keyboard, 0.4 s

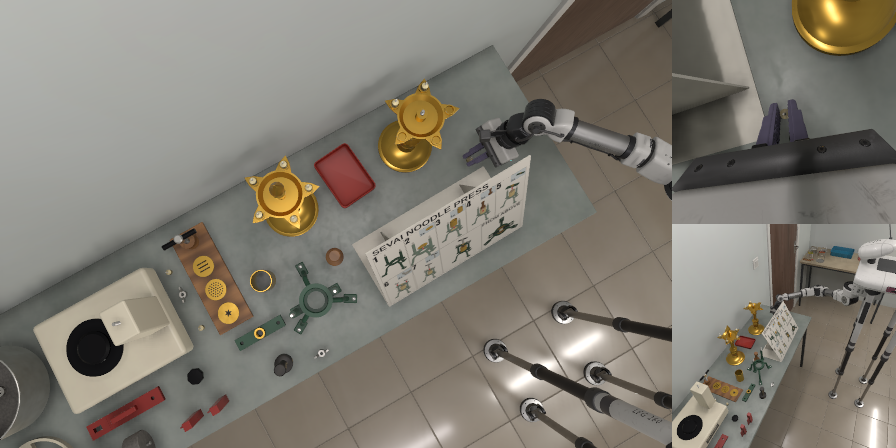R 356 1246 305, -47 85 -22, -43 0 90, 13. Base. Camera 2056, 0 99 10, 100 0 0

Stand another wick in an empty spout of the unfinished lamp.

> d10 r45 w35 e7 x4
